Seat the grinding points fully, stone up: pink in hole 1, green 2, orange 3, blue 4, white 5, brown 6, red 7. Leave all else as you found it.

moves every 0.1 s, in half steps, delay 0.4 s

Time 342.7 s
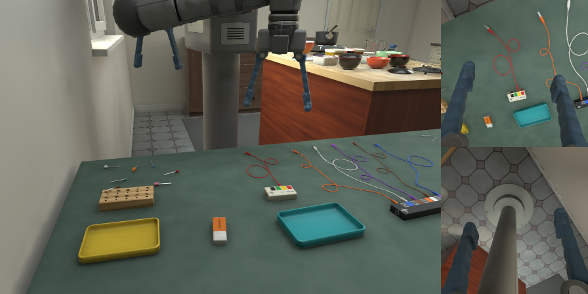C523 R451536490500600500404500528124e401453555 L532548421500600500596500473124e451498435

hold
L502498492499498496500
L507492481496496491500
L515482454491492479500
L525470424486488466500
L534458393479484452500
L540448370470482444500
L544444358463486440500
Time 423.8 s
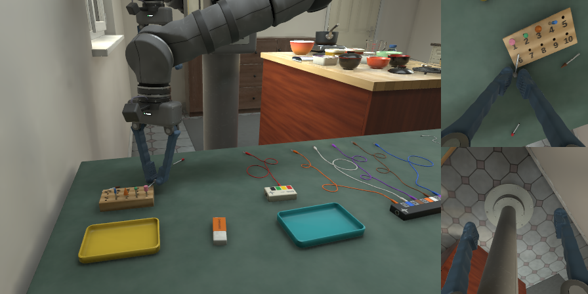C523 R451536490500600500404500528124e401453555 L465581390497600492407500538008e543484412

hold
hold
hold
hold
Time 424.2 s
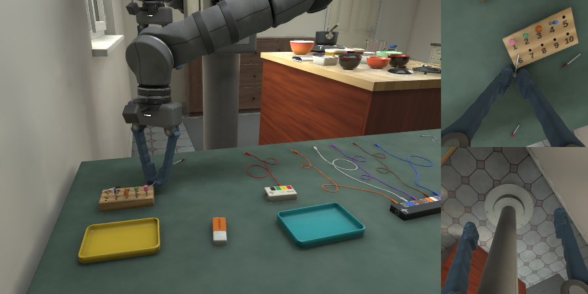C523 R451536490500600500404500528124e401453555 L465581390497600492408500538009e543485412

hold
L500488500
L500478500
L500474498493500502500
L499478498484500506500
L499490496466500512500
L499498496453500517500
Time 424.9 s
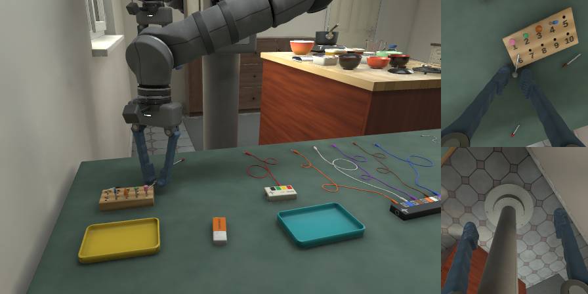C523 R451536490500600500404500528124e401453555 L465581390497600492407500538017e543484412

L500504498441500523500
L497504497436500528500
L496506499431502531500
L493504496431502531500
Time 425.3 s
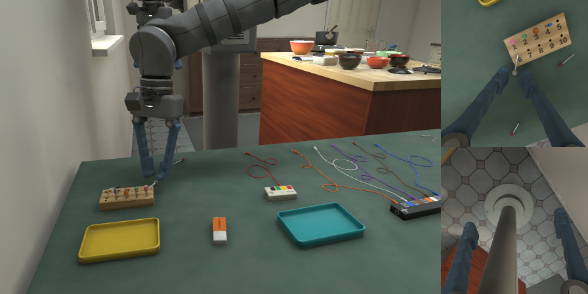C523 R451536490500600500404500528124e401453555 L465577389495599486407500538017e545480413

L492502498433502531500
L492500498438502528500
L494498499449502523500
L494498499463500516500
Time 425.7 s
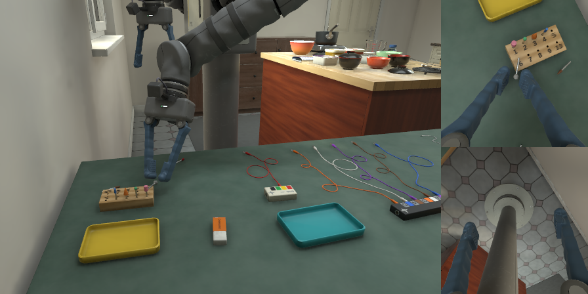C523 R451536490500600500404500528124e401453555 L466578388482585450407502537017e547476414

L496498499479500509500
hold
hold
hold
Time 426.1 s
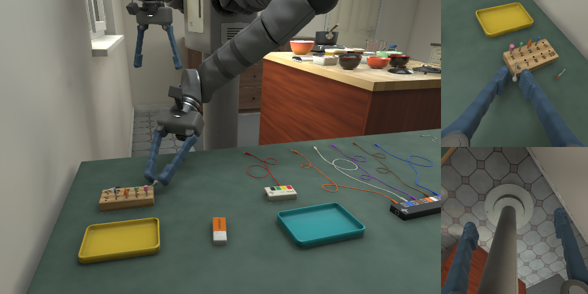C523 R451536490500600500404500528124e401453555 L465579388469559425408500538017e545488413

hold
L500508498
L500514498500498500500
L500516500
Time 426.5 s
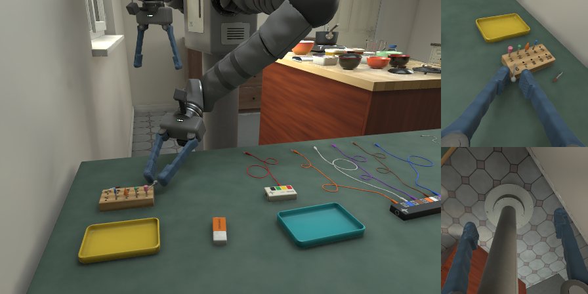C523 R451536490500600500404500528124e401453555 L465579388467551420408500538017e544492413

L500514500
L500510500
hold
L500504500
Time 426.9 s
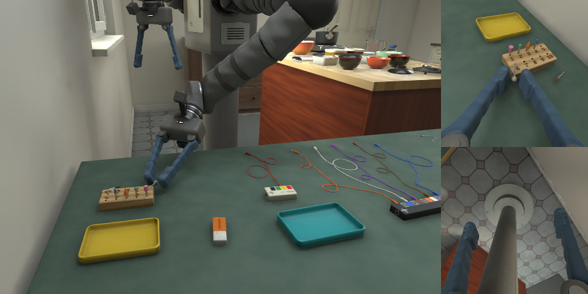C523 R451536490500600500404500528124e401453555 L465580388467550420407500538017e544493414

hold
L500502500500500500492
L500500500
hold
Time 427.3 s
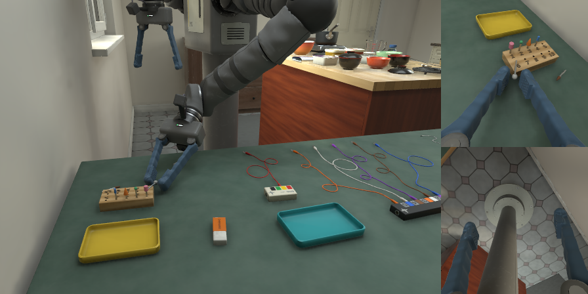C523 R451536490500600500404500528124e401453555 L465582388468550420407500537017e544495414

hold
hold
hold
hold
hold
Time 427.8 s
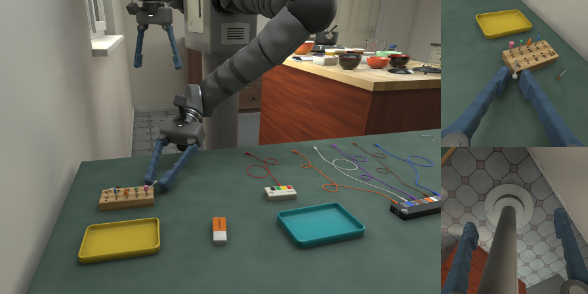C523 R451536490500600500404500528124e401453555 L465582388468550420407500537015e544495414

L500488500
L500472500
L500444500
L498424500501498502500
L493424496512494511500
L486440490526488521500
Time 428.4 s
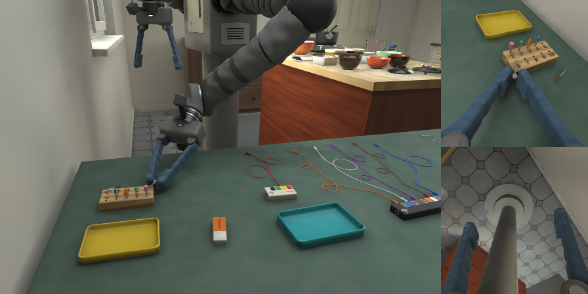C523 R451536490500600500404500528124e401453555 L465581388468550420407500537008e544495414

L477464484547478536500
L470484478563468546500
L465494475574458551500
L461498474581450550500
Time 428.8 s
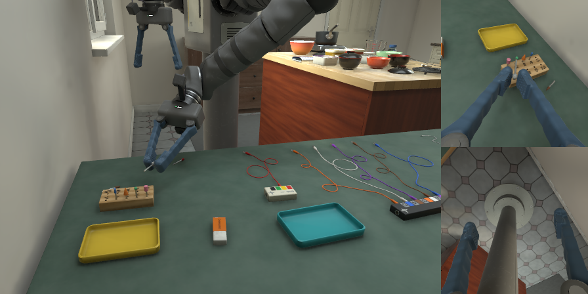C523 R451536490500600500404500528124e401453555 L464570388468552421407495535008e545486413

L459498474583444547500e511480507
L457498473585440541500
L455496473582436536500
L455498475583434530500
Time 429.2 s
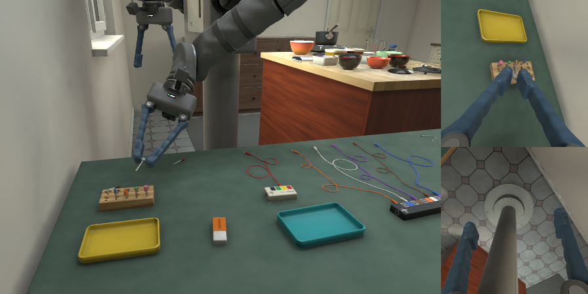C523 R451536490500600500404500528124e401453555 L459567384466569436407464509008e548474414

L455498475583430522500
L459500476583428516500
L458500480579430507500
L463502483574434501500
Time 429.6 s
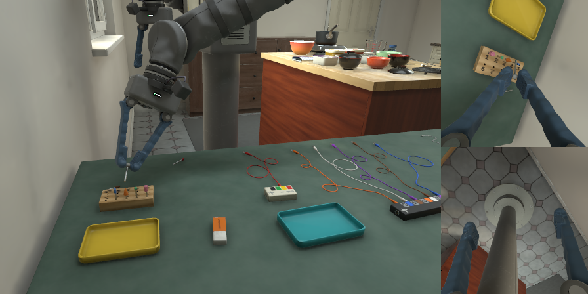C523 R451536490500600500404500528124e401453555 L452567379466586462424451457008e549472415

L470508489558448498500
L479518493540462495500
L486526497521480497500
L494528499509490498500
